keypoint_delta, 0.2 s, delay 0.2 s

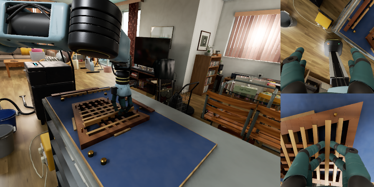R -63 307 576, 1 100 0, 70 -1 -72, 6, tips 19 -10 131, 19 12 131, -19 11 131, -19 -11 131. L -645 65 742, 0 100 0, 97 0 -25, 112, tips 19 66 131, 19 -66 131, -19 -66 131, -19 66 131. Base. Camera 372, 3 35 94, 100 -8 0

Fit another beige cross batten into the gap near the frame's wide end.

R500507499503500495496500503t500518491i500472484m500472484r500527485 L500500500500499499500500499 B500500500
